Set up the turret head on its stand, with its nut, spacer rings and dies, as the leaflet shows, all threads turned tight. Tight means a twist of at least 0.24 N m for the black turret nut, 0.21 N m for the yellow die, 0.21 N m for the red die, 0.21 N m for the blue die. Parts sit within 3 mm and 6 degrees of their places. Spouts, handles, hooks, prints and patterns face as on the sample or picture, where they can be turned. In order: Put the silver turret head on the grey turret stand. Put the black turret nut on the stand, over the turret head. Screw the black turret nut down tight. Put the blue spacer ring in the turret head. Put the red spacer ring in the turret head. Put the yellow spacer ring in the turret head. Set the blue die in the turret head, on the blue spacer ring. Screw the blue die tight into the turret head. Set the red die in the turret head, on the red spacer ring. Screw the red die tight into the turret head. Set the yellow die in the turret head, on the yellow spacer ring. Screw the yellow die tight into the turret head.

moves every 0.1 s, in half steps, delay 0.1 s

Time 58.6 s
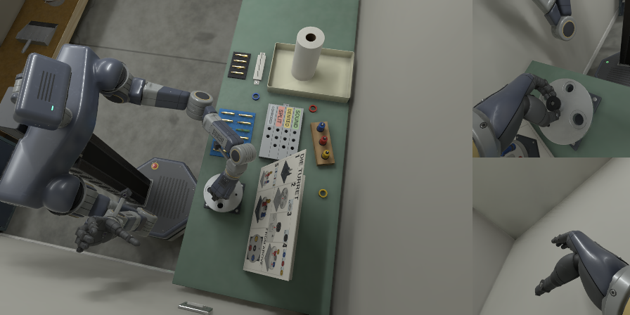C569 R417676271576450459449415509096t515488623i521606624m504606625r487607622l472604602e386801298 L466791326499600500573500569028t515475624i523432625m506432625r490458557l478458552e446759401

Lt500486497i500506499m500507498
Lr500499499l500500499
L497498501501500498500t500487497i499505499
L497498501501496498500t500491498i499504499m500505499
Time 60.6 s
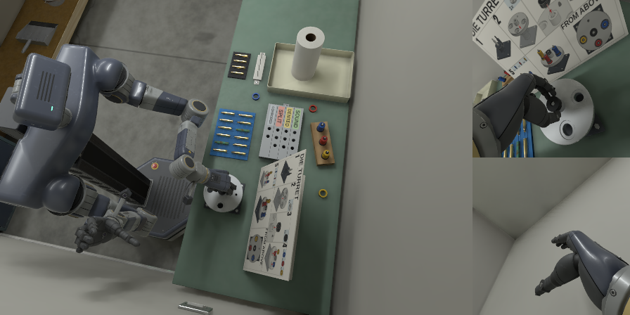C569 R417676271576450459449415509096t515488623i521606624m504606625r487607622l472604602e386801298 L466791326500600500400500507032t515477624i524430625m506431625r490460566l479461560e439773399

L499500504500568500500t502481495i498508498m500508497r500500497l500499498e503506558
L499500504502596501500t503471490i498512497m500512495l501500497
L499498504500608500500t501473491i499512497r500500497l501500497
L499498502497610501500i499514496m500513495r500500497l501500497
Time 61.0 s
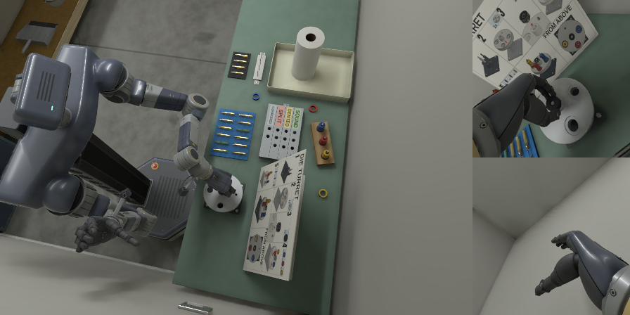C569 R417676271576450459449415509096t515488623i521606624m504606625r487607622l472604602e386801297 L466791326500600501413499550027t517473624i523432625m506432624r490460563l479461558e439774409

L500498500499608502500t499476493i498513497m500513496r500500497e506486538
L500498500500606500500t499479493i498511497m500511496r500500497l500500498
L499498502498606499500t499482494i499508498m500508497r500499497l500500498
L499500502497608501500t498486496i499506499m500506498l500499498
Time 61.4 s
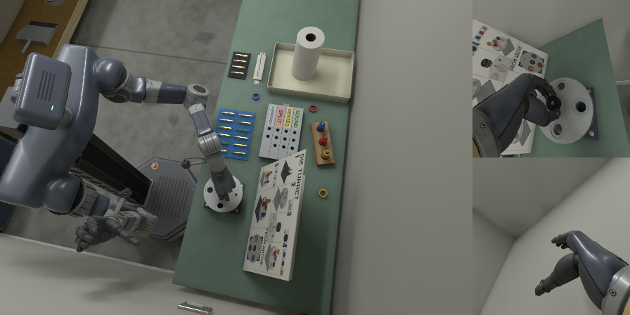C569 R417676271576450459449415509096t515488623i521606624m504606625r487607622l472604602e386801297 L466791326500600501477499597026t517473624i524432625m506433625r490460560l479461555e440771418

L499500502499610502500t498489497i499505499m500505498r500499498l500499498
L498498499499610502500m500506498
L498498499499592502500r499499498l500499499
L498498499498568499500
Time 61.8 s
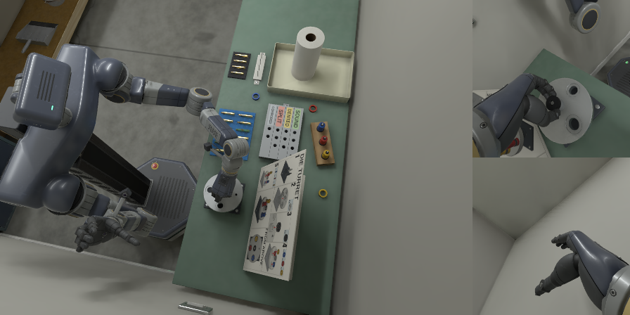C569 R417676271576450459449415509096t515488623i521606624m504606625r487607622l472604602e386801298 L466791326500600501556499583027t516474624i524432625m506432625r490459557l479460552e445762407

L497498501498526499500t499495499i500503499m500503499r500499500e505478479
L496498501500478500500t500501500i500499500m500499500r501501501l500501501
L497498501503434499500t500501500i500498500m500498500
L499500502501406498500t500502500i500496500m500497500
